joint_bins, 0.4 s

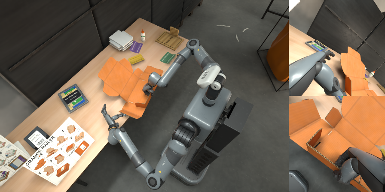R joints 75 57 -88 124 63 -70 79, 461 -51 928, -38 -7 -92, 91 17 -38, 0, tips 16 38 121, 24 53 122, 6 54 122, -13 53 120. L joints -3 55 -3 114 102 -29 31, 570 232 1017, 17 -95 -28, -98 -17 -3, 96, tips 17 34 108, 31 -127 109, 6 -128 110, -20 -128 107. Torso joints 691. Base. Camera 10 598 2237, 32 -40 -86, -82 -57 -4

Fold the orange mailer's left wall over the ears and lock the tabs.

137 106 129 120 134 119 154 0 128 128 128 128 128 128 128 128 128 128 128 128 128 131 129 131 127 129 134 255 128 128 128 128 128 128 128 128 128 128 128 128 122 128 128 128
